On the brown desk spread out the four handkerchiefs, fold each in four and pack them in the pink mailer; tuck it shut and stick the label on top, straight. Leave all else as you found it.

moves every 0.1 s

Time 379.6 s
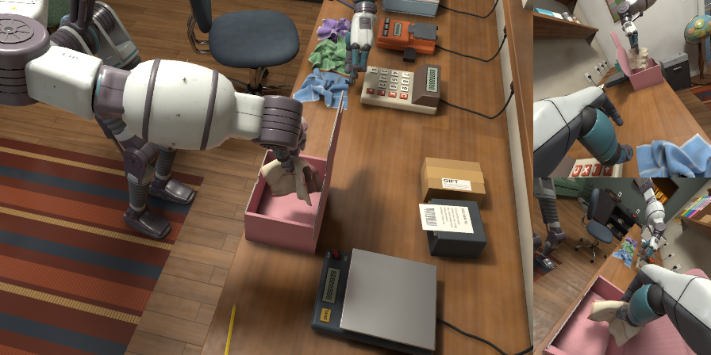C548 R511698433510599498527500596000t522555652i524575654m509556579e394617416 L560720545487597478495521598027t521475653i522409655m509446593e523636678

R498515491
R499507496499499500500
hold
hold
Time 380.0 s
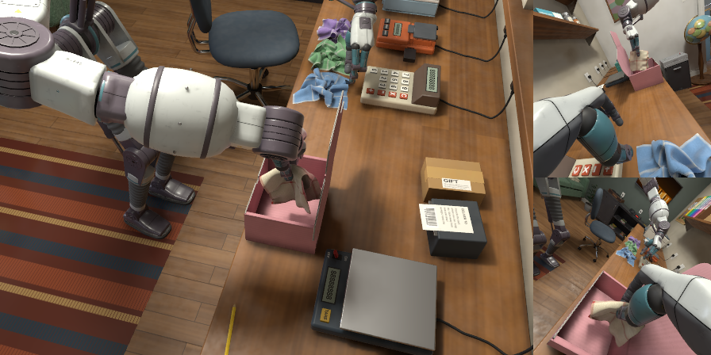C548 R511701432510599497526500597000t522555652i524575654m509556579e396619417 L560720545487597478495521598027t521475653i522409655m509446593e523636679

hold
hold
hold
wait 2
R500502499500501501500
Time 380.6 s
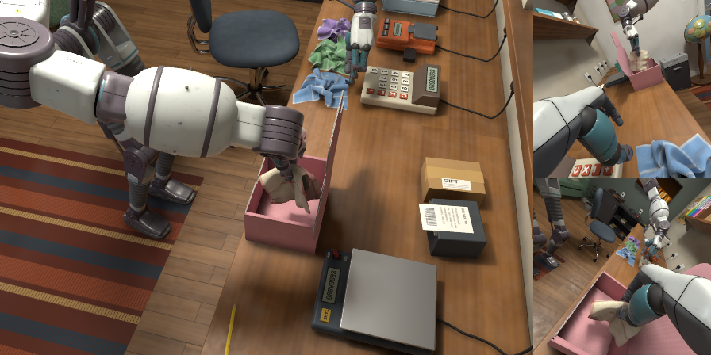C548 R511701432510599497526501597000t522555652i524575654m509556579e396619417 L560720545487597478495521598027t521475653i522409655m509446593e523636678

R499504498500502502500
R498507496499503503500
R498509494498504505500
R497512493497505506500
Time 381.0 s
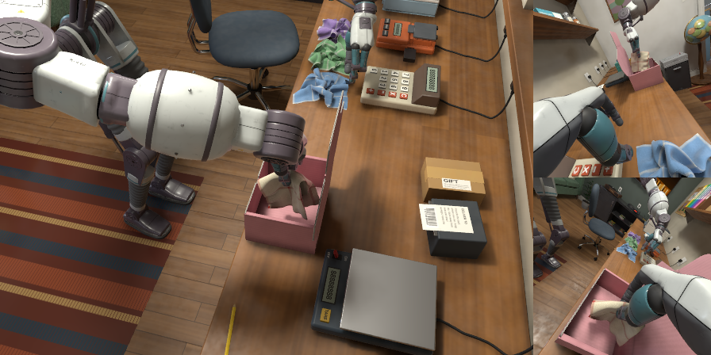C548 R509704430504600495531504595000t522555652i524575654m509556579e397619417 L560720545487597478495521598027t521475653i522409655m509446593e523636678

R497514493497505507500
R497515492497506507500e509498502
R497516492497506507500
R497515491496505505500
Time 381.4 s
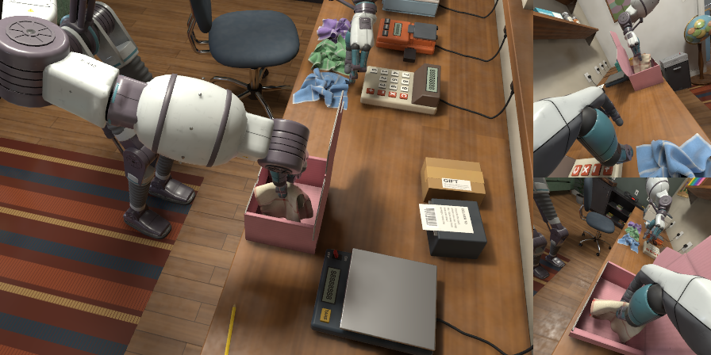C548 R508711426493599491538511592000t522555652i524575654m509556579e400619418 L560720545487597478495521598027t521475653i522409655m509446593e523637679

R497516492496504504500i502486496
R497516494497504504500
R499516497497503504500
R502515503496502502500
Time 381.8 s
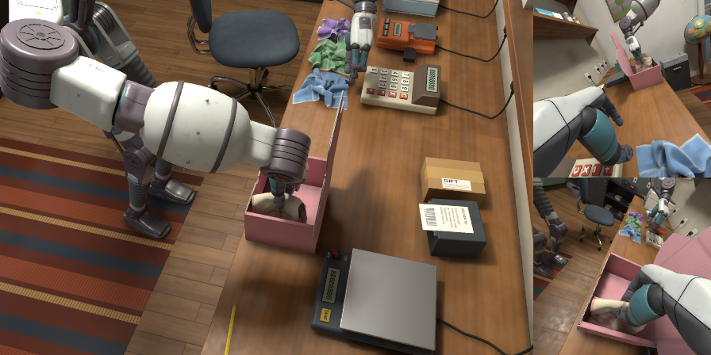C548 R507718424487598486541518589000t522555653i524575654m509556579e403621419 L560720545487597478495521598027t521475653i522409655m509446593e523637679

R504514509496500501500e509498503
R505514512
R506512512499500500500
R504515512
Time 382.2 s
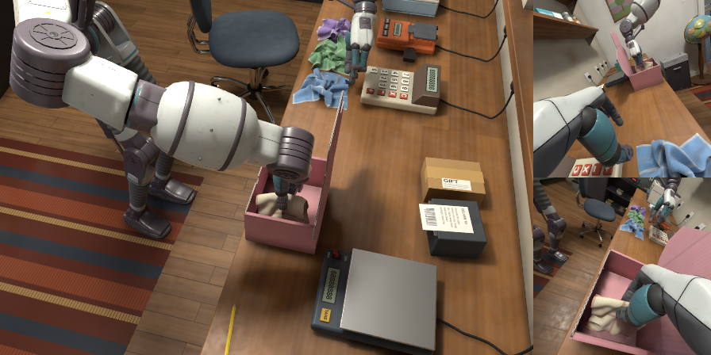C548 R509723428486598483541521589000t522555653i524575654m509556579e407621420 L560720545487597478495521598027t521475653i522409655m509446593e523636678

R504513511
R504513511
R505512512
R505512513501500500500
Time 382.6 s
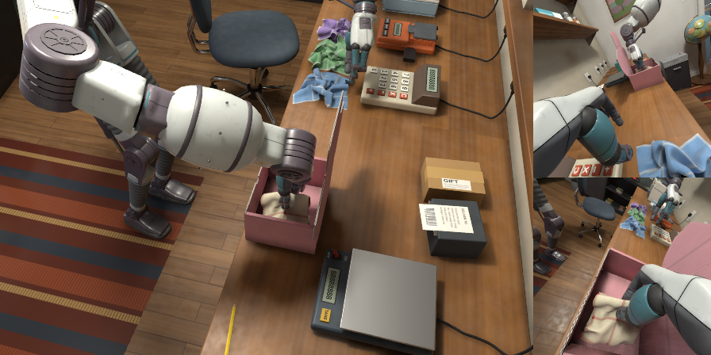C548 R511729433486598484541521589000t522555653i524575654m509556579e409624421 L560720545487597478495521598027t521475653i522409655m509446593e523636678

R505512512503500499500
R505512512504500498500e504507502
R504512512504500498500
R504511512503500498500
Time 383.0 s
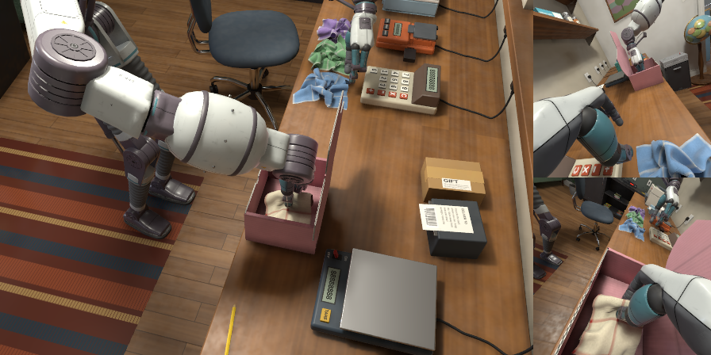C548 R513734439488599489542515590000t522555653i524575654m509556579e412628422 L560720545487597478495521598027t521475653i522409655m509446593e523637679

R504511511504500498500
R504510510505500498500
R504509509505500498500
R503507507503500498500
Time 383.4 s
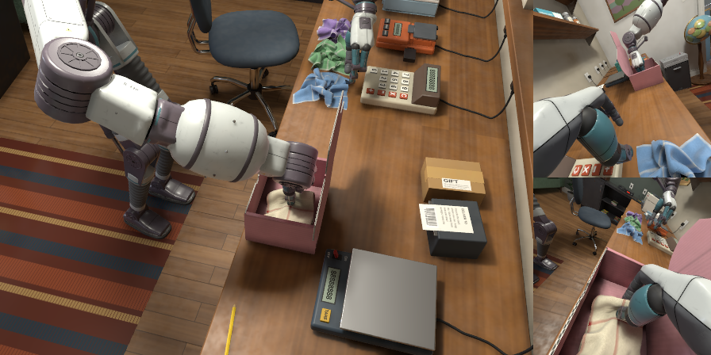C548 R515738443491599495542508590000t522555652i524575654m509556579e412633423 L560720545487597478495521598027t521475653i522409655m509446593e523637679

R502504505502500498500
hold
hold
hold
R500501500
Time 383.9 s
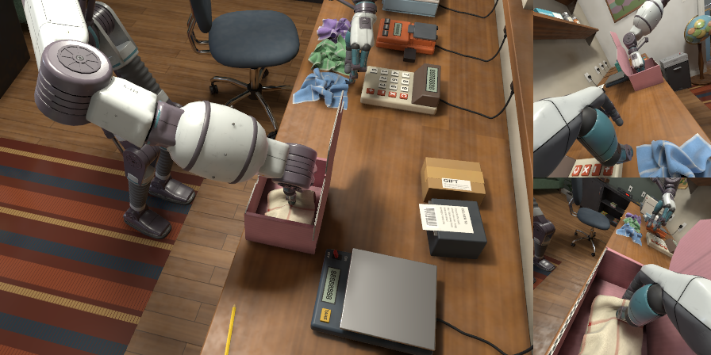C548 R515739444493600496542507590000t522555652i524575654m509556579e412634423 L560720545487597478495521598027t521475653i522409655m509446593e523637679

hold
hold
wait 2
R500500500501500500500t501513495
R501500501503500499500t501507497i502489497m500500502
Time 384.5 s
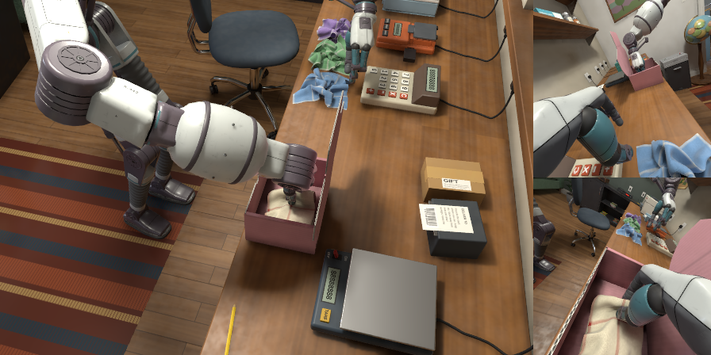C548 R515739444493600497542506591000t522555653i524575654m509556579e412634423 L560720545487597478495521598027t521475653i522409655m509446593e523637679

R501499502504500498500t500493500i501497500m500499509
R501499503505500498500t499483501i499504501m500497510
R501499503506500498500t499479501i498510501m500499510
R502500503506500497500t499493501i499501501m500501506
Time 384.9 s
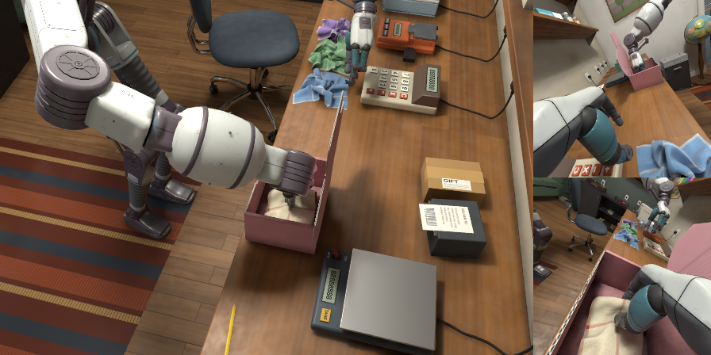C548 R516738445495600504542499591006t521540653i523578655m509553590e411637423 L560720545487597478495521598027t521475653i522409655m509446593e523637679

R502499504506500497500t500499500i500499500m500501503e498506500
R501499504506500497500t500499500i500501500e498505500
R501498503506500497500t500493499i499507499
R501498502505500498500t500493500i499507500
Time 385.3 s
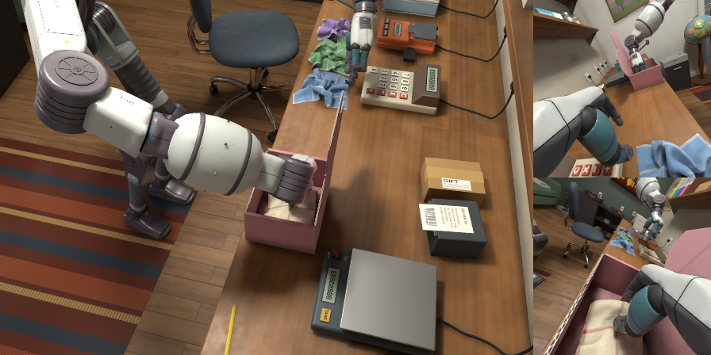C548 R517738447500599512542489590011t521535653i523581655m509554593e410640423 L560720545487597478495521598027t521475653i522409655m509446593e523636679

R500497501503500499500
R500494500502500499500i500502500
R500493500
R500493500501500499500
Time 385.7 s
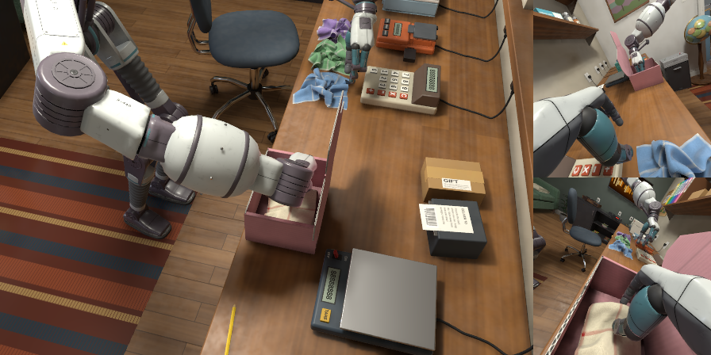C548 R517736448501599516542485590018t521531653i523585655m509554593e408640423 L560720545487597478495521598027t521475653i522409655m509446593e523637679

R500492500501500498500
R499491500
R499492500
R500494500
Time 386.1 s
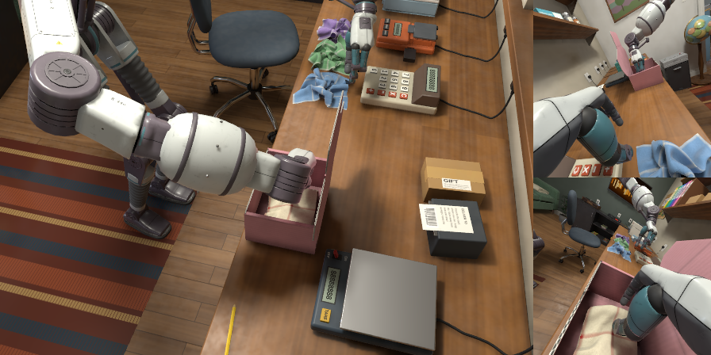C548 R517732448503599516541484590018t521531653i523585655m509554593e406639422 L560720545487597478495521598027t521475653i522409655m509446593e523637679

R500497500501501500500
hold
R500500500500500500500
R500500500
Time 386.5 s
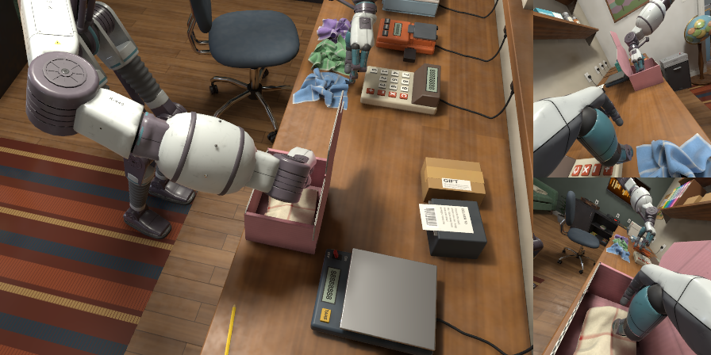C548 R517731448503598517542483589018t521531653i523585655m509554593e406639422 L560720545487597478495521598027t521475653i522409655m509446593e523637679

R500499500t500499500
R499496500t500497500i499503500
R499492500499501500500
R497484500498503499500e491486494
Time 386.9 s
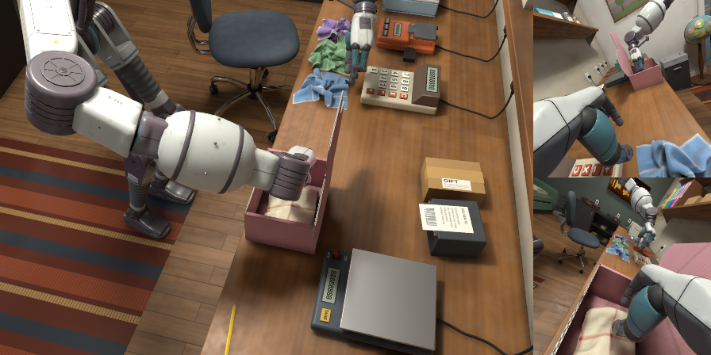C548 R517730448503599516542484589021t521529653i522587655m509554593e405638421 L560720545487597478495521598027t521475653i522409655m509446593e523637679

R495478501498504499500i500501500e487481492
R495474500498504500500
R495474500497503500500
R496474500497504500500
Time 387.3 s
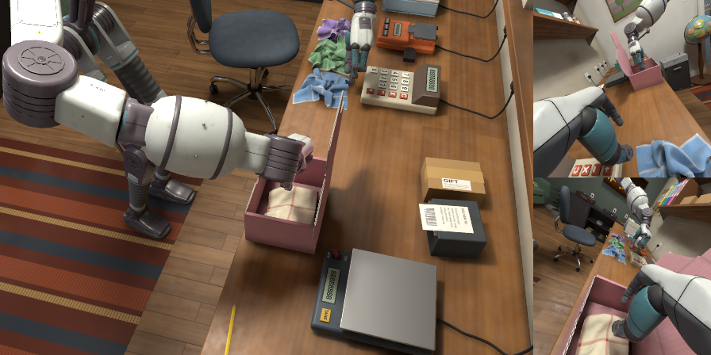C548 R515720448505599512547487587022t521528653i522588655m509554593e399630418 L560720545487597478495521598027t521475653i522409655m509446593e523637679

R495475501498504500500
R496482500498503500500
R498488500e495490498
R499495500
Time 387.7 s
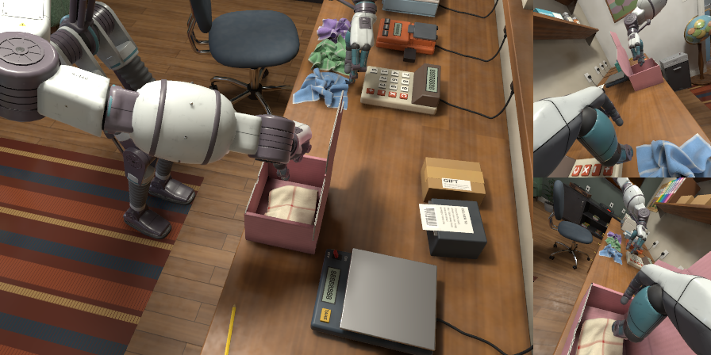C548 R513712448506599509551490586022t521528653i522588655m509554593e394625417 L560720545487597478495521598027t521475653i522409655m509446593e523637679

hold
hold
hold
R500499505500501500500t501499500i500501500
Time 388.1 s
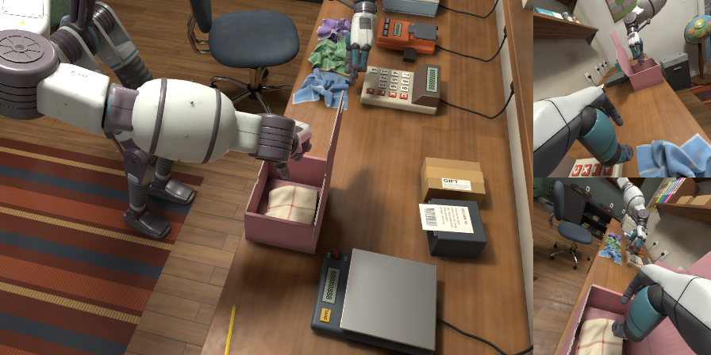C548 R513711448505599509550490586022t521528653i522588655m509554593e394625417 L560720545487597478495521598027t521475653i522409655m509446593e523637679

R500497511t500496500i499503500 L500501500
R501494522499503500500t500497500 L500502500501500500500
R501492531499504500500 L500502500502500499500
R502491540499505501500i500501500e503488500 L499502500502500499500
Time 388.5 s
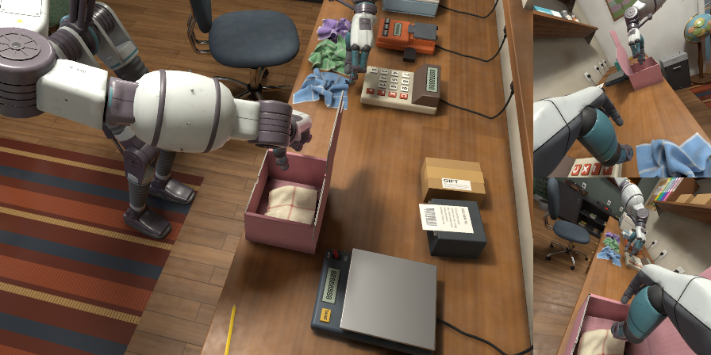C548 R513709456505600508554491584027t521525653i522591655m509554593e394623416 L560721545488597480495520598027t521475653i522409655m509446593e523636678

R502492545499505501500e507485501 L499503500502500499500
R503493547499506500500e510485502 L500504500502500500500
R503496547499506500500e512487503 L500503500503500500500
R503498547500506501500e516487504 L499504499503499499500
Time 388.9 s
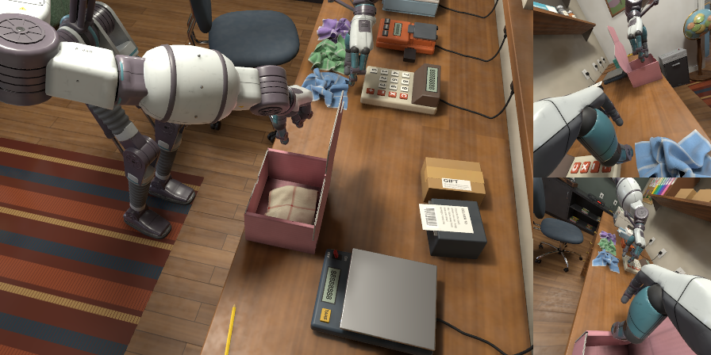C548 R515707475505600505561493579027t521525653i522591655m509554593e398617417 L560722545488598483495517598027t521475653i522409655m509446593e524635677

R504500546500505501500e521485506 L500503498502499499500
R504503547499505501500e526483508 L499505500502500499500
R505504548499506500500e530480511 L500503500503500499500
R504507548499506500500e534479514 L500504500503499499500
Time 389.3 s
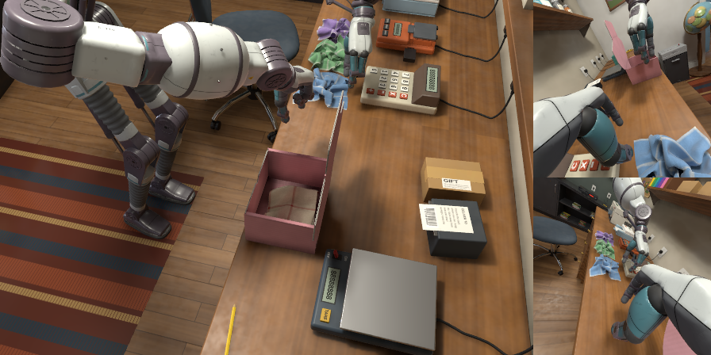C548 R516708495503600504567495574027t521525653i522591655m509554593e409610420 L560724545490599486494513599027t521475653i522409655m509446593e525633675

R505507547499505500500e534486515 L501502499502499499500
R504511547500505501500e535498516 L499506501503499499500
R505512546500506501500e532504515 L500505500
R507513544499506501500 L500505499502500499500
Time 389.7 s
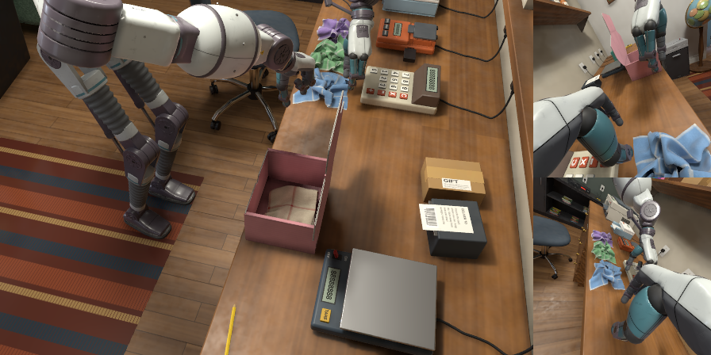C548 R519712515502600502573497568027t521525653i522591655m509554593e424607427 L560726545491599489493510599027t521475653i522409655m509446593e526632674

R508513544499506501500 L500505499503500499500
R508516542499506501500 L499506500503499499500
R508518540499506500500 L499507500503499500500
R509522539500506500500e525534518 L499509500504499500500
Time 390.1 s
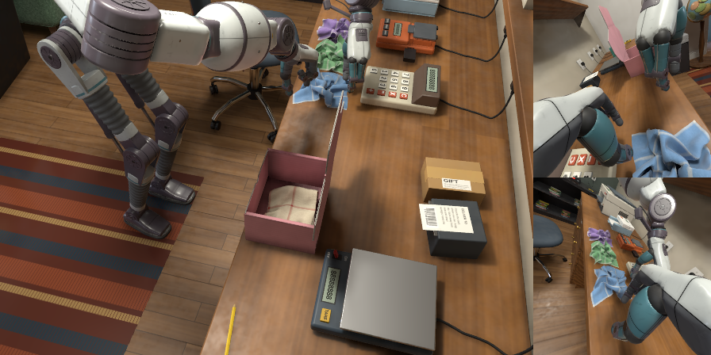C548 R522718533500600500579499562027t521525653i522591655m509554593e437617434 L560728545492599493492506600027t521475653i522409655m509446593e527631672

R509525537500505500500e524535520 L499510500504499499500
R508526533499505500500e521534519 L500510500503499499500
R506525527499504500500e517532517 L500509501503499500500
R504519519500503499500e511524513 L500506500
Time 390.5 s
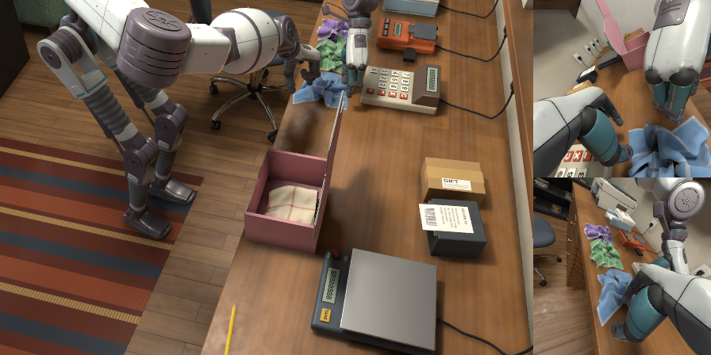C548 R526729547499600500583501556027t521525653i522591655m509554593e447630442 L560733545493600498491501600027t521475653i522409655m509446593e528630669

R502511511e505515508 L499503500
R501504504500501499500
hold
hold
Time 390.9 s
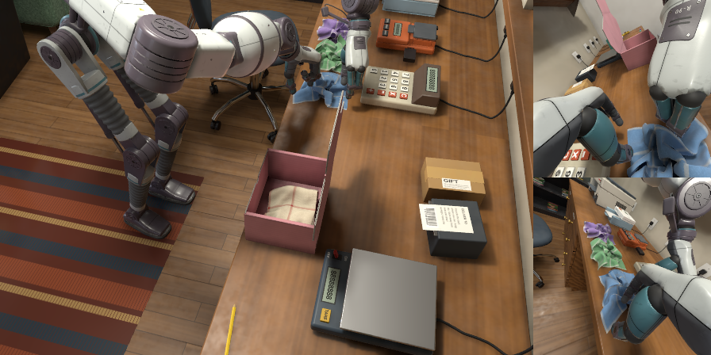C548 R526732550500600500584500555027t521525653i522591655m509554593e448634444 L559733545493600499491500600027t521475653i522409655m509446593e528630668

R501500500 L501500500
hold
R501502501500500501500 L500501500501501499500
R501504501499499502500 L499503500
